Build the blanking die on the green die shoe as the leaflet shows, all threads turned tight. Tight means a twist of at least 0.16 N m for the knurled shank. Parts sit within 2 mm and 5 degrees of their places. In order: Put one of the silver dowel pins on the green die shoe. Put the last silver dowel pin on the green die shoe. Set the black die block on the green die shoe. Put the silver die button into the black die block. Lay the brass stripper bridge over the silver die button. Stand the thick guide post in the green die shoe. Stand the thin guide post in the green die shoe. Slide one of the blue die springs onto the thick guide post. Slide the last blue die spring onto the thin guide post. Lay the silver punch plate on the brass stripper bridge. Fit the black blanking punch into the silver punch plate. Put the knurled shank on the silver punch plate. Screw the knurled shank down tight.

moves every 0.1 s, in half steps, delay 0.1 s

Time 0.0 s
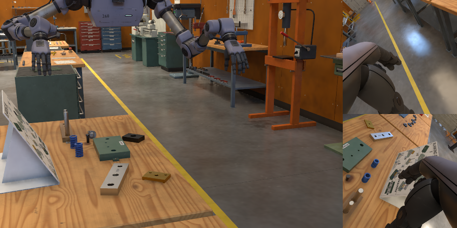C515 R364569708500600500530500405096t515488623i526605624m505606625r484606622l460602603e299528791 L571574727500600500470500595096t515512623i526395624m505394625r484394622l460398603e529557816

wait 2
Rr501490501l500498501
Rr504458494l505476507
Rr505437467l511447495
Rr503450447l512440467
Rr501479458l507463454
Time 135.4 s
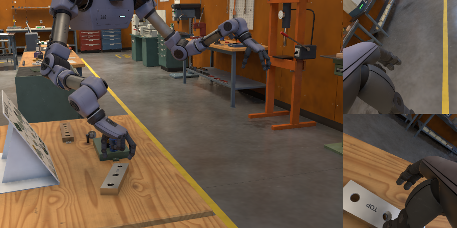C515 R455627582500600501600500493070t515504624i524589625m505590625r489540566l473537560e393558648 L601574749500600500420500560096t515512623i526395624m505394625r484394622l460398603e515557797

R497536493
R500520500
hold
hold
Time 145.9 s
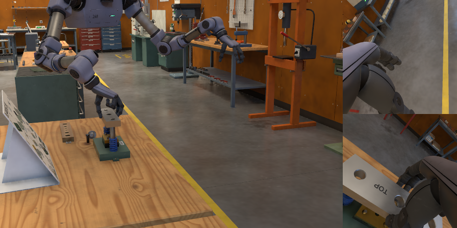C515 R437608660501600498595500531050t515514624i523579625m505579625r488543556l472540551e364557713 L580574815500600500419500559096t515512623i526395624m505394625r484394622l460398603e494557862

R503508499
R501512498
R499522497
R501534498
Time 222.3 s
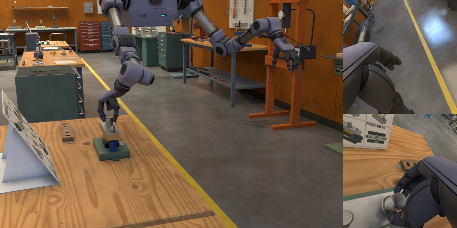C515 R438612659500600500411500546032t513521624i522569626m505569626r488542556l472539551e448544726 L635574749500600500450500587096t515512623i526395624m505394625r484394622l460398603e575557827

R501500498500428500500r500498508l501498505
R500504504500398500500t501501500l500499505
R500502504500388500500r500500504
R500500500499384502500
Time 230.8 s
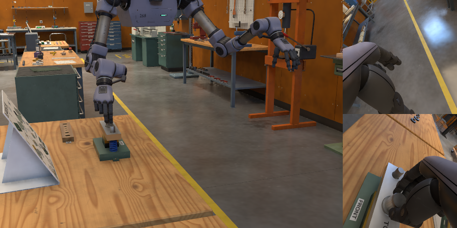C515 R438612659501600500490500400022t514527624i522564626m505563625r488541557l473539552e416571761 L635574749500600500450500587096t515512623i526395624m505394625r484394622l460398603e575557827

R502502501501612503500
R502500501501614503500r500501499l500501499
R502502501501612503500
R502502501502612501500
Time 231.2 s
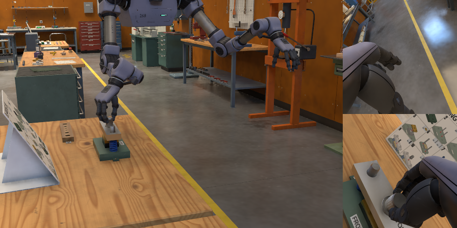C515 R438613659501600499422500438021t514527624i522564626m505563625r488542556l472540551e434568752 L635574749500600500450500587096t515512623i526395624m505394625r484394622l460398603e575557827

R502500501502612501500
R502500501503612502500
R503500499503610502500t504514497m500494498
R502500501502594501500t503509498i500495499m500496499
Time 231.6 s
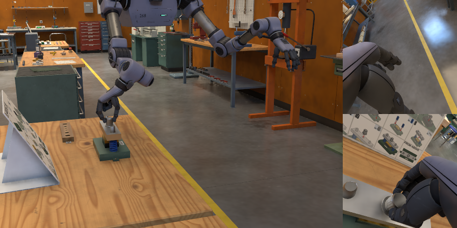C515 R437613659500600499402500521021t514527624i522564626m505563625r488543556l472540550e445553733 L635574749500600500450500587096t515512623i526395624m505394625r484394622l460398603e575557827

R502498501503556499500t501501500i500499500m500499500
R502500501503524499500t500499500i500501500m500500499
R502500501503508499500t500499500
Rt500499500i500501500m500500499
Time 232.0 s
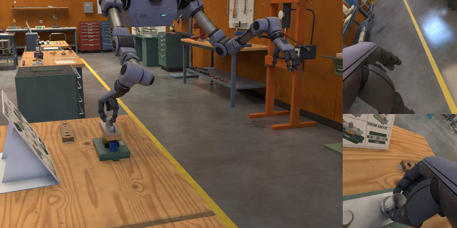C515 R438613659500600500411500546024t514525625i522565626m505565625r488543556l472540550e448544726 L635574749500600500450500587096t515512623i526395624m505394625r484394622l460398603e575557827

Rt500499500m500501500
Rt500496500i500504500m500504500
Rt501496500i501507499m500506500r500498504l500499504
Rt501498500i501505499m500504500r500499505l501497505
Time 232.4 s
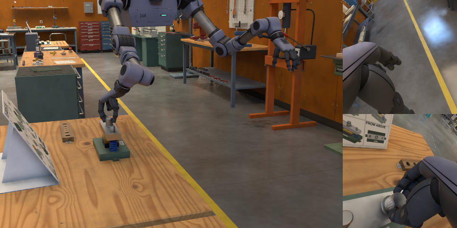C515 R438613659500600500411500546030t514523625i522568626m505567625r488543556l472540551e448544725 L635574749500600500450500587096t515512623i526395624m505394625r484394622l460398603e575557827

R500500500500498500500t501501499i500502499r500499506l501498506
R501500498500470500500t500501500i500499500r500499506l500499505
R500500500500430500500t500501500
R500504504500402500500r500499503l500500502
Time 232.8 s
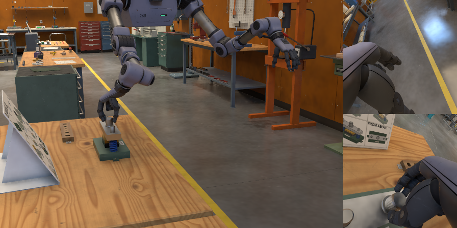C515 R438612659500600500406500533033t515523624i523571625m505570625r489540564l473538558e446551731 L635574749500600500450500587096t515512623i526395624m505394625r484394622l460398603e575557827

R500502504500390500500
R500500500499384502500
R500500500497384501500
R499502502498384499500
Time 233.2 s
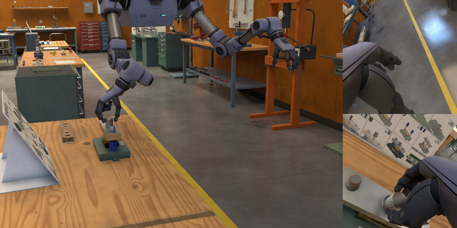C515 R438613659500600501409500458032t515523624i523571625m505570625r489540566l473538559e435567750 L635574749500600500450500587096t515512623i526395624m505394625r484394622l460398603e575557827

R497500501500384500500
R498498499500382500500
R500498500498382499500
R500500500499384497500
